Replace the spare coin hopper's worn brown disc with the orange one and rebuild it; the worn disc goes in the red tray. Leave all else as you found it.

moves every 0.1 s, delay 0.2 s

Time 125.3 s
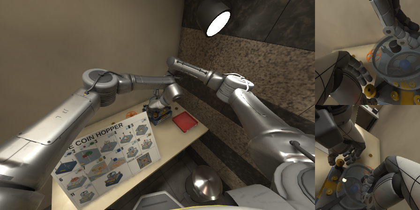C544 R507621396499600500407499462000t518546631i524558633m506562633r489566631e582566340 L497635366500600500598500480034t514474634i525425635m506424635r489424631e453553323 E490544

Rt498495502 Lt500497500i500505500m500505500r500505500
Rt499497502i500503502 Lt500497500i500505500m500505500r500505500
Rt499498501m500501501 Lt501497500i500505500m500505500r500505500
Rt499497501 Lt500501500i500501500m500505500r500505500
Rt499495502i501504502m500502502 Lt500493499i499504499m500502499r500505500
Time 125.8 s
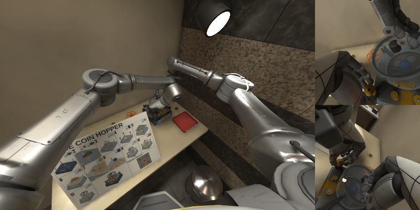C544 R507621396499600500407499463000t518546631i524558633m506561633r489566631e582566340 L497635366500600500598500480022t515470634i525432636m506432635r489432632e453553323 E490544

Rt498494502i501505502 Lt502482495i499509497m500503498
Lt503473491i498514495m500505497
Rt498493502i501506502 Lt502476492m500506497
Rt498493503m500503502 Lt502476492i498516494m500508497r500502500
Lt502476492m499509497
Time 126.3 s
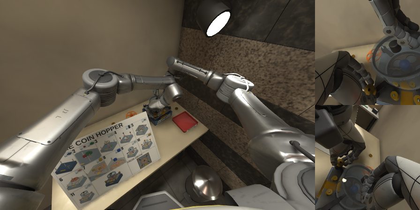C544 R507621396499600500407499462000t518546631i524557633m506561633r489566631e582566340 L497635366500600500598500480018t516468634i525433636m507434635r489438632e453553324 E490544

Rt499495502i501505502 Lt502475492
Rm500502501 Lt502475491
Rt498493502 Lt502474491i497517494
Ri501505502 L499499500t502473490
Rt498495502 L500498500t502473490m500508496
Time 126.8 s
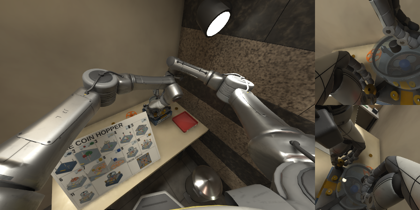C544 R507621396499600501407499462000t518546631i524558633m506561633r489566631e582566340 L497635366500600500598500480018t516468634i525434636m506435635r489440632e453553324 E490544

Rt499498501i500503501m500501501 L500497500t502473490
Rt499501500i500501501 L499496500t502474490i498518493
Rt499502500m500500501 L499495500t502474490
Rt499503500i500499501 L499494501t502474490
Rt499503500i500500501 L499494501t502474490
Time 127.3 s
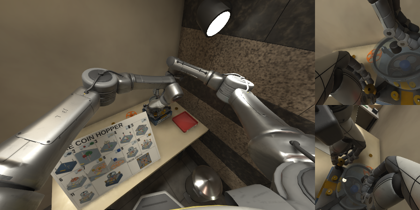C544 R507621396499600500407499462000t518546631i524558632m506561633r489566631e582566340 L497634366500600500598500480017t516467634i525433636m506434635r489440632e452552324 E490544

Rt499501500i500501501 L499494500t502474490
Rt499498501i500503501m500502501 Lt502474490
Rt499496501i500504501 Lt502474490
Rt498494502i501505502 Lt502474491
Rm500503501 Lt502474491
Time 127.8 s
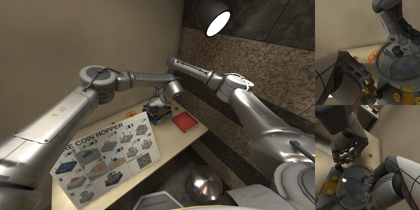C544 R507621396499600500407499462000t518546631i524558633m506561633r489566631e582566340 L497631366500600500598500480017t516467634i526433636m506434635r489440632e452550324 E490544

Rt498495502 L497500501500501500500t502474491
Rt499496502i500503502m500502502 L488500503500506500500t502474490
Rt499497502 L478500506500513500500t502474490
Rm500501501 L467500508500520500500t502474490
Rt499495502i501504502 L460500510500524500500t502474490
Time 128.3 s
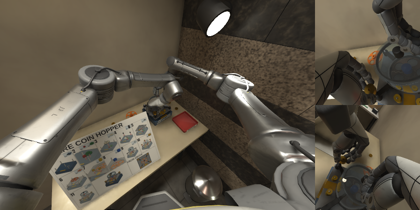C544 R507621396499600500407499462000t518546631i524558633m506562633r489566631e581566340 L495631366500600500597500476017t516467634i526434636m506434635r489440632e450549324 E490544

Rt498494502i501505502m500502501 L456501510500526500500t501474491
Rt498493502 L454504508500527500500t501474491i497518493
L451508505499529500500t501474491
Rt498492502i501506502 L449514501499528500500t501474490
Rt498492503m500503502 L448522495500523500500t501474490
